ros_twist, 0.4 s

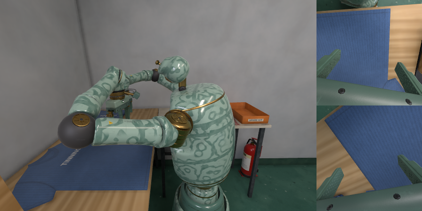R 492 -57 1016, 0 0 -100, 0 100 0, 110. L 358 203 1077, 0 0 -100, 0 100 0, 110. Base. Camera -13 729 1357, 32 -90 -31, -94 -32 -4

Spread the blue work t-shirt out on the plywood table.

right_twist: {linear: {x: 0.001, y: 0.000, z: -0.001}, angular: {x: 0.00, y: 0.00, z: 0.00}}
right_gripper: {position: 0.110}
left_twist: {linear: {x: 0.000, y: 0.000, z: 0.000}, angular: {x: 0.00, y: 0.00, z: 0.00}}
left_gripper: {position: 0.110}
cmd_vel: {linear: {x: 0.020, y: 0.039}, angular: {z: -0.291}}
